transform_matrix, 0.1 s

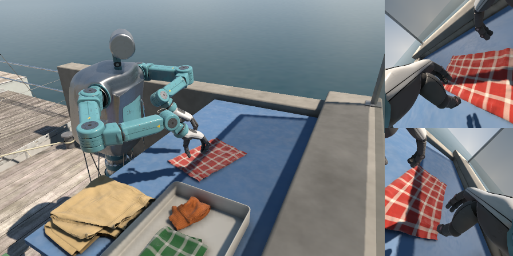R 558 -225 118, 6 4 -100, 76 65 7, 48, tips 15 15 124, 21 78 125, 4 78 125. L 467 -65 118, 7 2 -100, -93 -36 -7, 48, tips 15 -15 124, 21 -78 125, 4 -78 125. Base. Camera 835 -1189 752, -26 85 -46, 96 27 -3
right matrix: -0.653 0.756 0.056 0.558 0.758 0.651 0.043 -0.225 -0.004 0.070 -0.998 0.118; gripper: 0.048; thumb: 0.015 0.015 0.124; index: 0.021 0.078 0.125; middle: 0.004 0.078 0.125
left matrix: 0.357 -0.932 0.069 0.467 -0.934 -0.356 0.024 -0.065 0.003 -0.073 -0.997 0.118; gripper: 0.048; thumb: 0.015 -0.015 0.124; index: 0.021 -0.078 0.125; middle: 0.004 -0.078 0.125
base: 0.000 0.000 0.000

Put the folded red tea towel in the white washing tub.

right matrix: -0.652 0.756 0.057 0.559 0.758 0.651 0.043 -0.225 -0.004 0.071 -0.997 0.118; middle: 0.004 0.079 0.125
left matrix: 0.357 -0.932 0.069 0.468 -0.934 -0.356 0.025 -0.065 0.001 -0.073 -0.997 0.118; middle: 0.004 -0.079 0.125
base: 0.003 -0.053 0.122
